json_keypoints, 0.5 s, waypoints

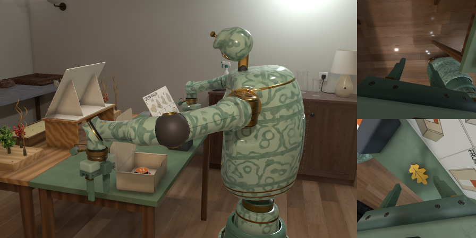R 385 -637 88, -2 1 -100, 82 -57 -3, 84. L 522 391 120, 0 0 -100, -35 -94 -1, 56. Base. Camera 74 1368 646, 18 -95 -25, -98 -19 2
{"right": {"points": [387.6, -638.3, 207.7, 342.0, -607.3, 89.1, 427.8, -666.3, 86.3]}, "left": {"points": [521.3, 390.8, 240.1, 508.6, 355.7, 119.9, 535.0, 426.9, 120.3]}, "base": [0.0, 0.0, 0.000]}

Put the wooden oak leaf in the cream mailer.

{"right": {"points": [386.8, -640.4, 178.3, 341.5, -610.7, 59.2, 427.4, -669.6, 57.4]}, "left": {"points": [521.3, 391.0, 240.0, 508.6, 355.8, 119.8, 535.0, 427.1, 120.1]}}
